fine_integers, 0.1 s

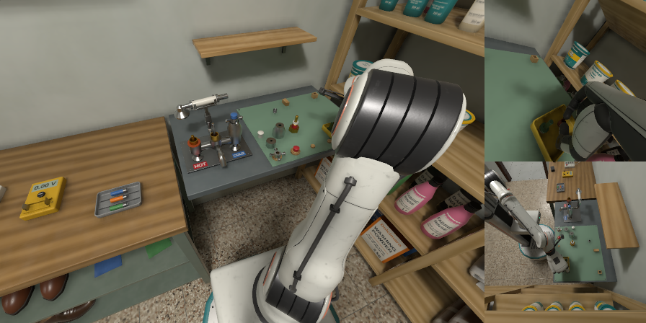R 521 -468 884, 5 -7 -100, 55 -83 9, 2, tips 24 49 155, 26 82 157, 9 63 92, -14 59 83, -31 58 75. Base. Head -17 49. Camera 16 132 1416, 63 -19 -75, -30 -96 0
52109,-46850,88381,29247,8866,470,179,2447,4943,15453,2614,8162,15666,911,6342,9243,-1431,5944,8256,-3063,5842,7485,0,0,0,-3002,8486

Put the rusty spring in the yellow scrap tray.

52193,-46815,88295,29246,8866,467,0,2519,5331,15267,2614,7862,15566,913,6345,9234,-1454,5972,8222,-3014,5839,7480,2,-1,2,-2997,8489
